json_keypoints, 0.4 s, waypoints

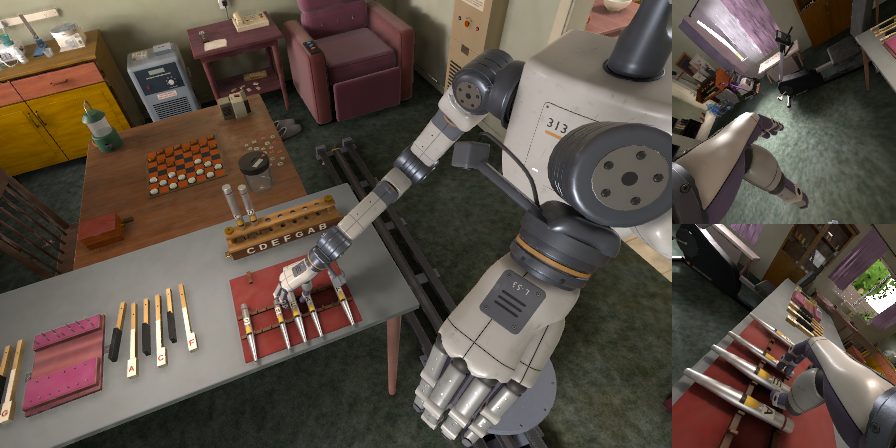R 511 -432 856, 20 -8 -98, 90 -38 21, 31, tips 15 24 124, 24 69 125, 7 70 125, -10 40 66, -21 39 60. L 572 88 1417, 0 0 -100, -100 0 0, 96, tips 15 12 123, 21 -106 124, 4 -106 125, -13 -107 122, -28 -104 102. Base. Camera 748 147 1816, -40 -55 -74, -74 67 -10
{"right": {"points": [487.5, -421.9, 973.5, 488.1, -422.0, 850.8, 534.0, -441.1, 861.6], "thumb": [14.8, 23.7, 124.3], "index": [23.6, 69.2, 125.5], "middle": [6.5, 70.0, 125.0], "ring": [-9.7, 40.4, 65.8], "little": [-21.5, 39.4, 59.5]}, "left": {"points": [571.8, 88.0, 1536.6, 513.9, 88.0, 1416.6, 629.9, 88.0, 1416.6], "thumb": [15.1, 12.0, 123.1], "index": [21.1, -105.7, 124.2], "middle": [4.0, -106.2, 125.3], "ring": [-12.5, -106.9, 121.5], "little": [-28.1, -104.4, 102.2]}, "base": [0.0, 0.0, 0.000]}

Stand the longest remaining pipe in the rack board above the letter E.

{"right": {"points": [493.7, -423.7, 947.7, 498.4, -425.5, 826.1, 534.2, -440.4, 834.2], "thumb": [14.8, 28.7, 124.3], "index": [23.6, 64.2, 125.5], "middle": [6.5, 60.0, 125.0], "little": [-21.7, 39.4, 59.0]}, "left": {"points": [572.1, 88.0, 1536.4, 514.1, 88.0, 1416.4, 630.1, 87.9, 1416.4]}}
